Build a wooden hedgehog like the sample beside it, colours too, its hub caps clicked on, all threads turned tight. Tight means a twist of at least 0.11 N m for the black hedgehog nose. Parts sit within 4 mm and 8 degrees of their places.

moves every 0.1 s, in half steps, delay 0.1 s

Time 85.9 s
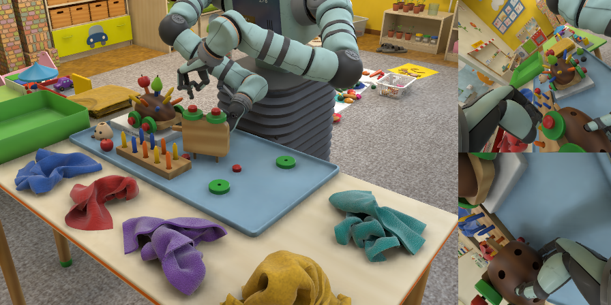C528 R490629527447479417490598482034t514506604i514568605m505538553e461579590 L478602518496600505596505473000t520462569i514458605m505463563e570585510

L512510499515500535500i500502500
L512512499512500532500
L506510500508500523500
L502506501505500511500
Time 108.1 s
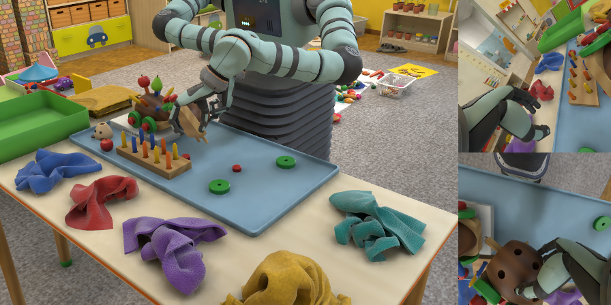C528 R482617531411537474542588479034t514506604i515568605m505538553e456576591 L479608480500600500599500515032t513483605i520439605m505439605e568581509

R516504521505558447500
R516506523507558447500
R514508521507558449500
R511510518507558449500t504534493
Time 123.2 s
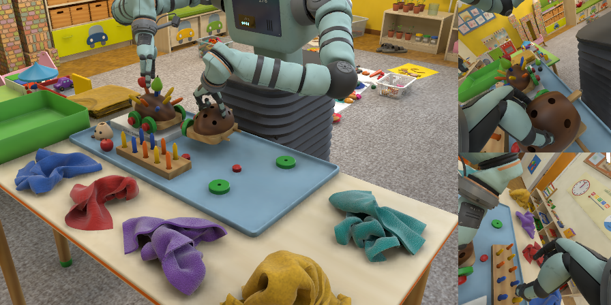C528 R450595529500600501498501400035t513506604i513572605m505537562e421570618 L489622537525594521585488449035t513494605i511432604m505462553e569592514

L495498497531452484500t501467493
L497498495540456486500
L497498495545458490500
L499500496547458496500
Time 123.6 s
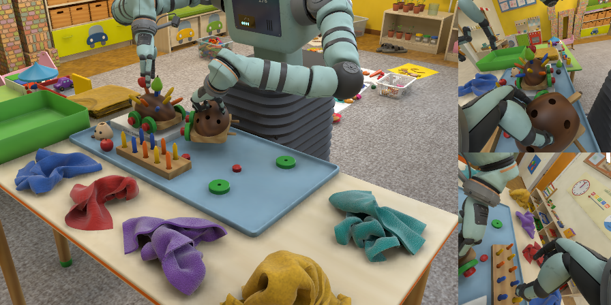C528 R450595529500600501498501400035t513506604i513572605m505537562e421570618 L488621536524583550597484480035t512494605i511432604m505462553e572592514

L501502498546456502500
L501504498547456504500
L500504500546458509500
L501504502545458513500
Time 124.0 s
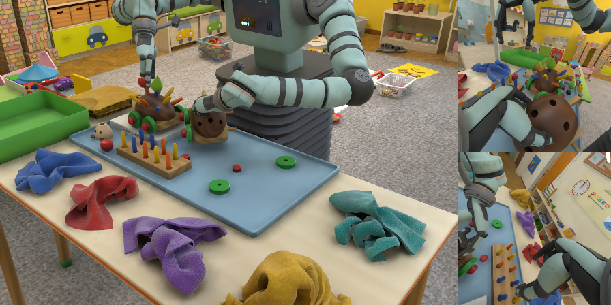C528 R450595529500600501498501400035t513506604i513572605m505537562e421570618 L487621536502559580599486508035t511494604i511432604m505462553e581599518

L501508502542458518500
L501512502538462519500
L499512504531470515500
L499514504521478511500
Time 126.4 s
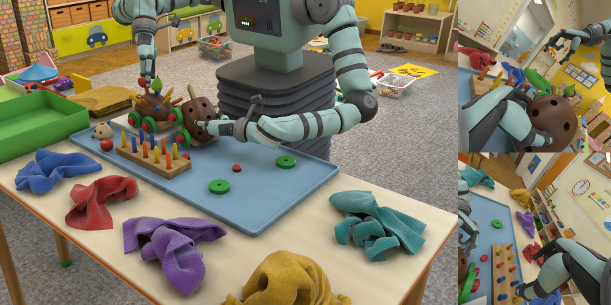C528 R450595529500600501498501400035t513506604i513572605m505537562e421570618 L485626536458511590590494543035t511494604i513432605m505462553e591620538

hold
hold
Rm500500501
Rt500496501i501505501m500500508
Rt500491501i504511501m499509527
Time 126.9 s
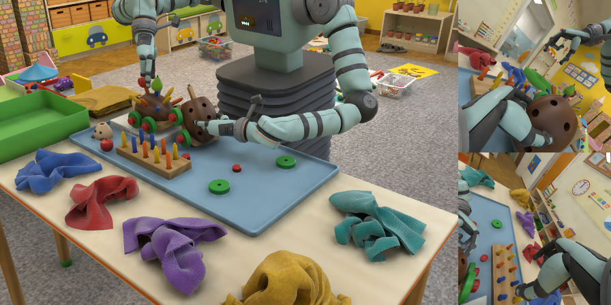C528 R450595529500600501498501400036t513506604i513573605m505537563e421570618 L485626536458511590590494543035t511494604i513432605m505462553e591620538

Rt500486500i505512500m499533540 Lt505469495
Rt500487498i506511498m500545534
Rm501542516
Rm501526502
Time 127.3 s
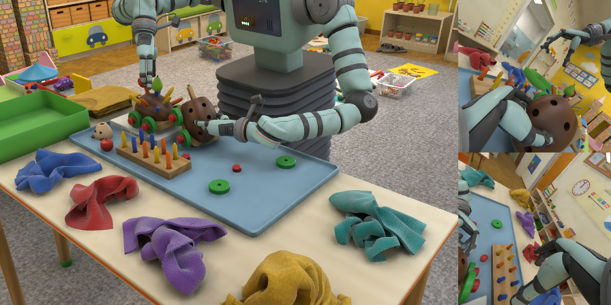C528 R450595529500600501498501400075t512492604i518587605m504571605e421570618 L485626536458511590590494543035t512494605i513432604m505462553e591620538

Rm501512499
hold
R497502505500498500500t500505501i500495501m500494500
R488506511500492500500t500510501i500489501m500488500
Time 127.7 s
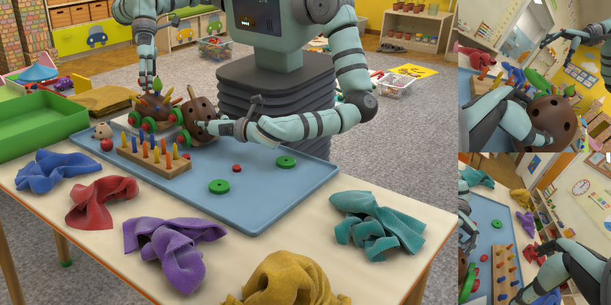C528 R450595529500600501498501400080t512489603i520589604m505589605e421570618 L485626536458511590590494543035t512494605i513432604m505462553e591620538

R472514520500482500500t500508501i500491501
R452524531498470501500t500506500m500495500
R432536541500456500500t500502500i501500500 L499500504
R414550551500444500500t500512501i500495500m500495500
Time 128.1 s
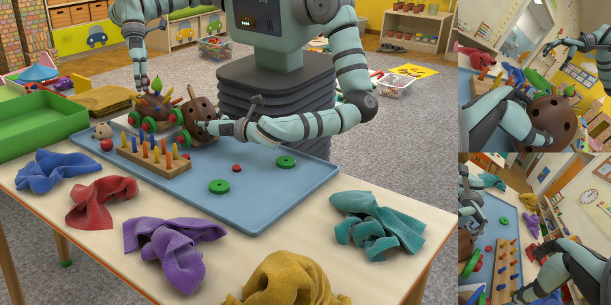C528 R442599534499600500516500401066t513499604i520579606m505578605e419573623 L485626536458511590590494543035t512494605i513432604m505462553e591620538

R403558556499438498500t500502500i500498500m500499500
R400560559500436500500t500509500i500497500m500496500
R405562556500436500500t500497500i500501500m500502500 L501500502
R416562551500442500500t500497500
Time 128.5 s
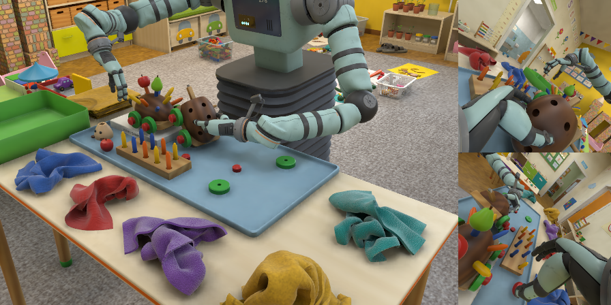C528 R421611546500600501559500419056t513506605i520576606m505575605e416580633 L485626536458511590590494543035t512495605i513432604m505462552e591620538

R434560540499454502500
R454556529499468502500
R472546518501480502500
R488532509
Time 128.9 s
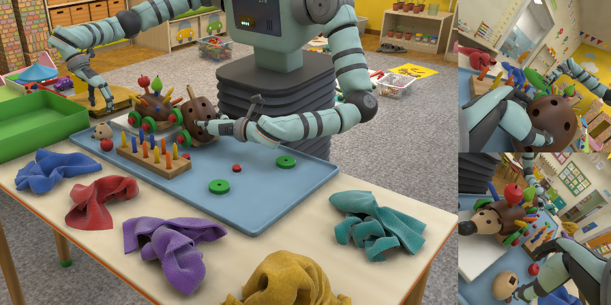C528 R408624553501600500580499440062t512502605i520577606m505577605e418584631 L485626536458511590590494543035t512495605i513432604m505462552e591620538

R499518504
R503508503
hold
hold
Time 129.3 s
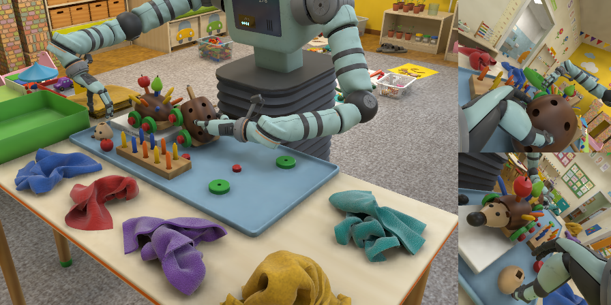C528 R407628554500600500582500442062t512502605i520577606m505577605e419585630 L485626536458511590590494543035t513494605i512432605m505462553e591620538

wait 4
R502500501
hold
hold
hold
R502512501
R502526501
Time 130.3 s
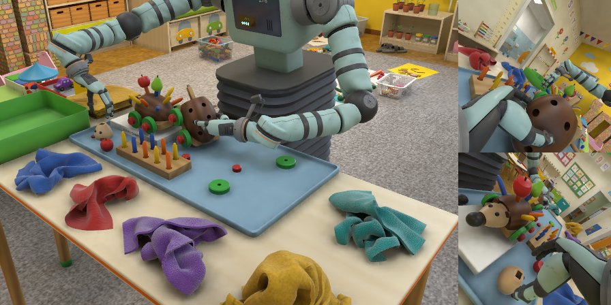C528 R407628554500600500581500442062t512502605i520577606m505577605e419585630 L485626536458511590590494543035t513494605i512432605m505462552e591620538

R501544502
R501558502
R502558501
R502550501
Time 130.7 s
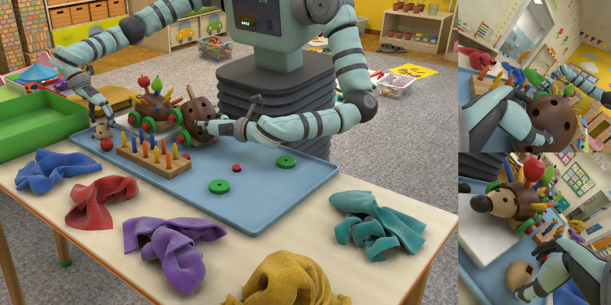C528 R407638554501600500581500442062t512502605i520577606m505577605e421588628 L485626536458511590590494543035t513494605i512432605m505462552e591620538

R502538501
R502524501
hold
hold
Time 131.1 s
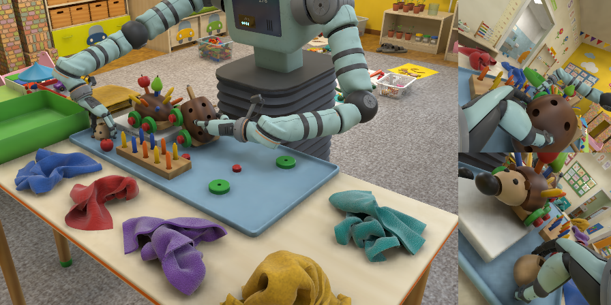C528 R407645553500600500581500442062t512502605i520577606m505577605e424591626 L485626536458511590590494543035t513494605i512432605m505462552e591620538

hold
Rt500501500i500499500m500497500
Rt500506500i500493500m500495500
Rt500509500i500490500m500495500
R501502504t500504500i500496500m500495500
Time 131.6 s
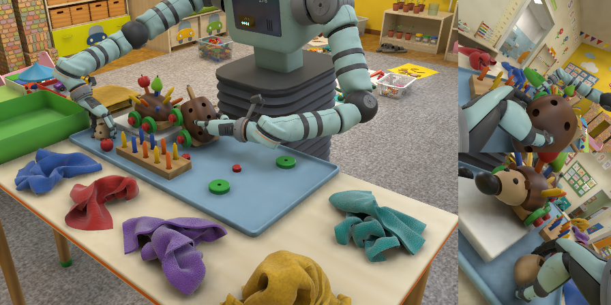C528 R407645553500600500581500442055t513505605i520573606m505573605e424591626 L485626536458511590590494543035t513494605i512432605m505462552e591620538

Rt500498500i500501500m500495500
Rt501500500i500500499m500499500
Rt501506500i500497500m500498500
Rt501510499i500495499m500496499
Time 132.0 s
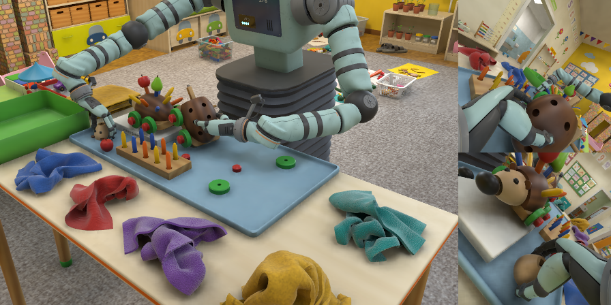C528 R407645553500600500581500442052t513506605i520571605m505571605e424591626 L485626536458511590590494543035t513494605i512432605m505462552e591620538

R502500501t500510499
R502492501t500510499i499494500m500493499
R504482499498498501500t500511499i499493500m500493499
R513466495494492502500
R523448486492486500500
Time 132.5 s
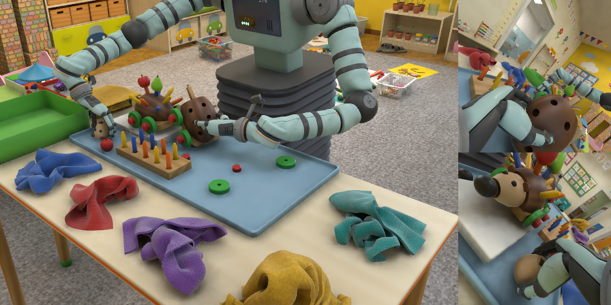C528 R408643553500600500582500442049t513508604i520570605m505570605e424591626 L485626536458511590590494543035t513494605i512432605m505462552e591620538

R535428474487478499500
R545414466483472498500
R555408459481466499500
R561406457479462499500
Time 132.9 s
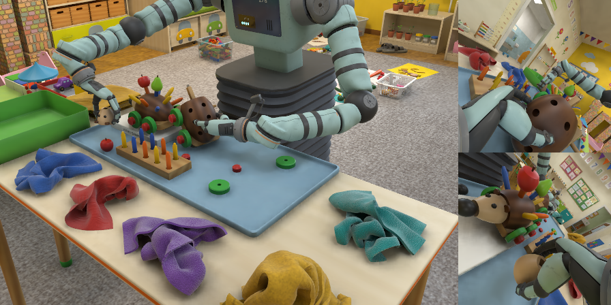C528 R414628547501600490590495456049t513508604i520569605m505569605e423587624 L485626536458511590590494543035t513494605i512432605m505462552e591620538

R568408466477460500500
R574412476477460498500
R582418491477460498500
R590426505475460498500
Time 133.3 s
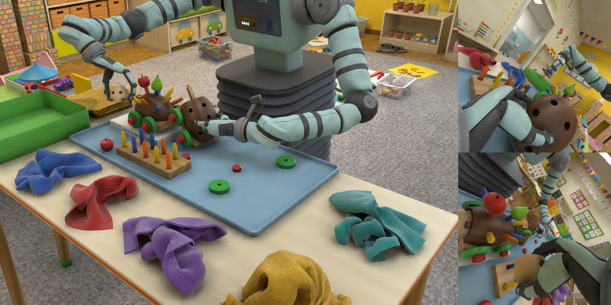C528 R429608538506597475598490486049t513508604i520569605m505569605e424580618 L485626536458511590590494543035t513494605i512432605m505462552e591620538

R593442523475458498500
R591460540477458498500
R588484560478458495500
R581504574478460495500
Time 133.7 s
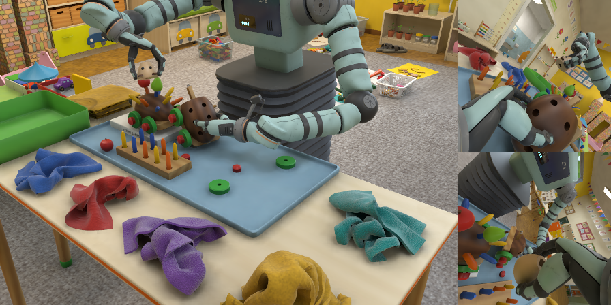C528 R449594541516591461598491519049t513508604i520569605m505569605e424582619 L485626536458511590590494543035t513494605i512432605m505462552e591620538

R569522575481464497500
R559536567483470498500
R547540546489478497500
R535538524493484498500
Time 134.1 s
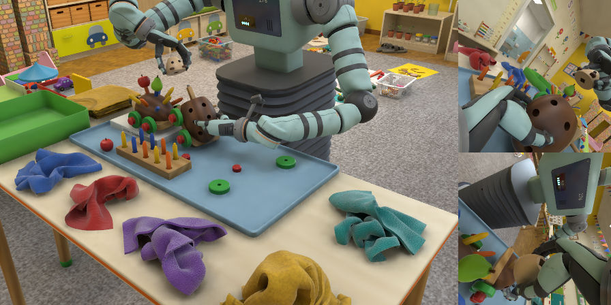C528 R465597556528584453589495545049t513508604i520569605m505569605e424593627 L485626536458511590590494543035t513494605i512432605m505462552e591620538

R520530507
R510520499
R506512498
hold
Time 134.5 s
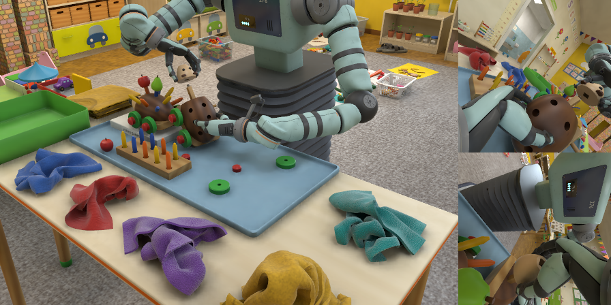C528 R471603558532582453586496551049t513508604i520569605m505569605e427598629 L485626536458511590590494543035t513494605i512432605m505462552e591620538

hold
hold
hold
R498504499501498498500
R496506493503496497500
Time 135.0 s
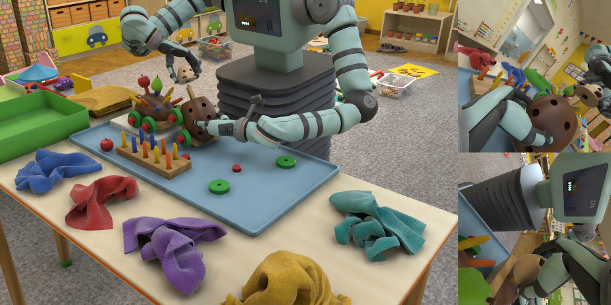C528 R471604558533582453586495551049t513508604i520569605m505569605e427598628 L485626536458511590590494543035t513494605i512432605m505462552e591620538

R500508492501498498500
R503510495
R504510499
R504510499
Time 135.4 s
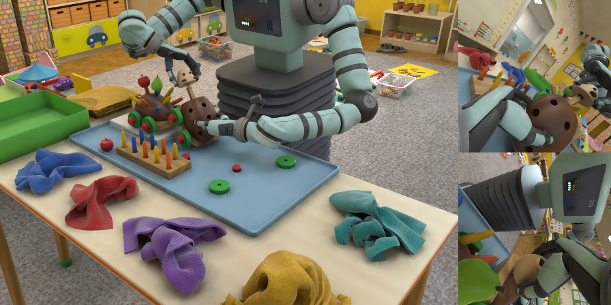C528 R471606556535582455585493553049t513508604i520569605m505569605e428598627 L485626536458511590590494543035t513494605i512432605m505462552e591620538

R504508499
hold
R502502501 Lt503470494i503524496
hold
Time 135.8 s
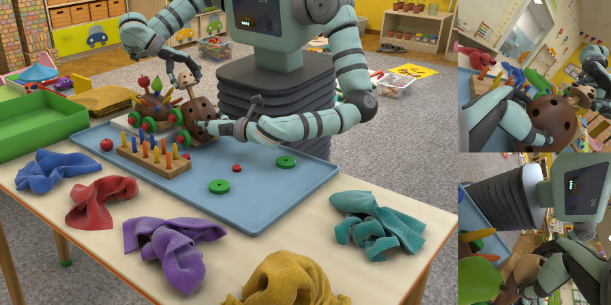C528 R471607555535582454585493553049t513508604i520569605m505569605e429599626 L485626536458511590590494543035t513494605i512432605m505462552e591620538

hold
hold
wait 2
R501500502500498500500
R501502502
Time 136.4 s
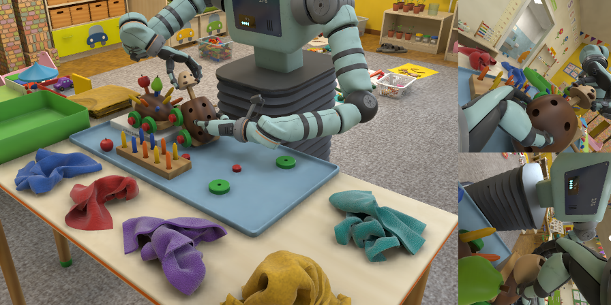C528 R471607555535582454585493553049t513508604i520569605m505569605e429599626 L485626536458511590590494543035t513495604i513432605m505462552e591620538

R502504501
R502506501
R502504501
R502504501
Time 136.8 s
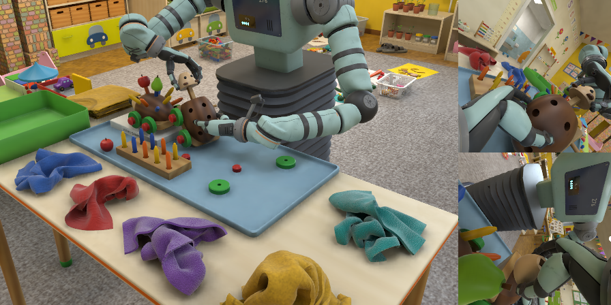C528 R472607555535582455584493553049t513508604i520569605m505569605e429599626 L485626536458511590590494543035t513495604i513432605m505462552e591620538

hold
L501500502501500502500
hold
hold
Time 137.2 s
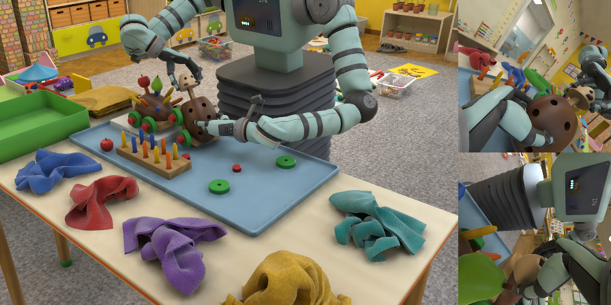C528 R472608554535582455584493553049t513508604i520569605m505569605e429599626 L485626536457510590590494543035t513495604i513432605m505462552e591620538

R504508499
R507516494
R510522491
R510524489498502501500
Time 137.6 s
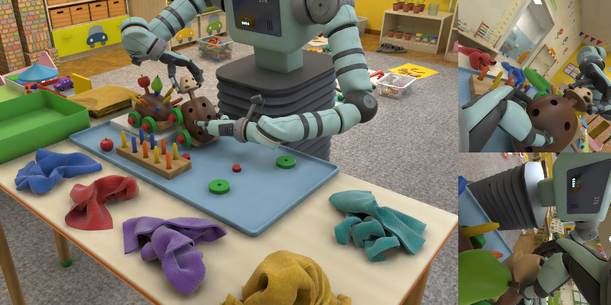C528 R473610553535582455584493553049t513508604i520569605m505569605e430600625 L485626536457510590590494543035t513495604i513432605m505462552e591620539

R512524489
R510522491
R507518494
R505512497
